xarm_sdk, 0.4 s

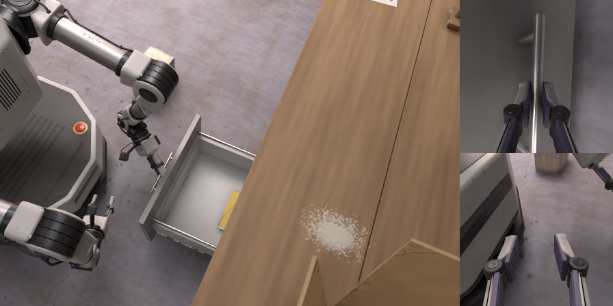R 349 -26 195, -33 85 -42, 94 34 -5, 40. L 466 151 159, 70 -43 -56, -63 0 -78, 11. Camera 799 -273 1445, -10 42 -90, 92 38 7
right.set_servo_cartesian([348.9, -25.5, 194.8, -173.7, -65.0, 104.1])
right.set_gripper_position(355)
left.set_servo_cartesian([466.1, 150.9, 158.9, -125.9, -15.8, -110.2])
left.set_gripper_position(99)

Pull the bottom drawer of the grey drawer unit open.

right.set_servo_cartesian([348.9, -25.6, 194.7, -173.7, -64.9, 104.1])
left.set_servo_cartesian([427.2, 150.7, 158.3, -126.4, -15.9, -110.2])
left.set_gripper_position(2)
